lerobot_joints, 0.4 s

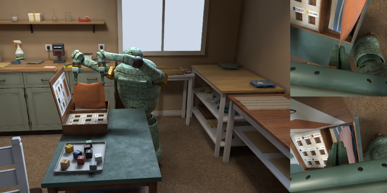R joints 153 53 -110 96 -109 112 -115, 571 -307 253, 25 1 -97, -85 -49 -22, 3. L joints 147 -15 -91 67 159 -123 64, 468 -123 254, 18 11 -98, -84 -49 -21, 3. Torso joints 143. Base. Camera 2125 997 834, -86 -39 -33, -42 91 1
{"right_j1.pos": 153.0, "right_j2.pos": 53.0, "right_j3.pos": -109.8, "right_j4.pos": 96.3, "right_j5.pos": -108.7, "right_j6.pos": 112.4, "right_j7.pos": -115.2, "right_grip.pos": 2, "left_j1.pos": 147.0, "left_j2.pos": -14.5, "left_j3.pos": -91.4, "left_j4.pos": 67.0, "left_j5.pos": 159.4, "left_j6.pos": -122.8, "left_j7.pos": 64.1, "left_grip.pos": 3, "t1.pos": 143.2, "forward.pos": 0.0, "left.pos": 0.0, "turn_left.pos": 0.0}

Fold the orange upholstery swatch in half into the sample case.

{"right_j1.pos": 148.8, "right_j2.pos": 49.5, "right_j3.pos": -109.8, "right_j4.pos": 93.0, "right_j5.pos": -108.4, "right_j6.pos": 109.9, "right_j7.pos": -114.5, "right_grip.pos": 4, "left_j1.pos": 142.8, "left_j2.pos": -11.7, "left_j3.pos": -91.8, "left_j4.pos": 69.4, "left_j5.pos": 155.0, "left_j6.pos": -120.3, "left_j7.pos": 62.1, "left_grip.pos": 5, "t1.pos": 143.1, "forward.pos": 0.0, "left.pos": -0.1, "turn_left.pos": 0.0}
